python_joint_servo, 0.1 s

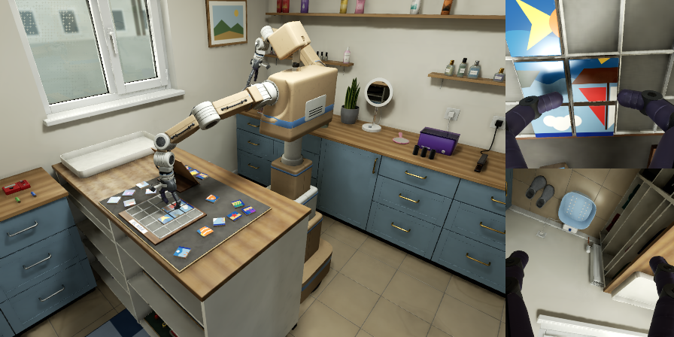R joints 130 17 -97 89 -84 25 51, 439 -133 1247, 27 11 -96, -39 92 0, 126, tips 0 -74 146, 0 74 147. L joints 49 88 -91 53 -52 23 -117, 145 738 882, 0 0 -100, 100 0 0, 53, tips 0 35 133, 0 -34 134. Torso joints 595. Base. Camera -882 1333 1675, 59 -66 -47, -75 -67 0
right.servo_j([2.270, 0.304, -1.690, 1.557, -1.469, 0.432, 0.890])
right.gripper.move(0.126)
right.move_thumb(0.000, -0.074, 0.146)
right.move_index(0.000, 0.074, 0.147)
left.servo_j([0.847, 1.543, -1.597, 0.923, -0.908, 0.407, -2.050])
left.gripper.move(0.053)
left.move_thumb(0.000, 0.035, 0.133)
left.move_index(0.000, -0.034, 0.134)
torso.move(0.595)
base.move(0.000, 0.000, 0.000)

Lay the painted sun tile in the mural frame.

right.servo_j([2.270, 0.306, -1.690, 1.558, -1.469, 0.432, 0.890])
left.servo_j([0.823, 1.716, -1.605, 1.305, -0.819, 0.279, -1.892])
left.gripper.move(0.052)
left.move_index(0.000, -0.035, 0.134)
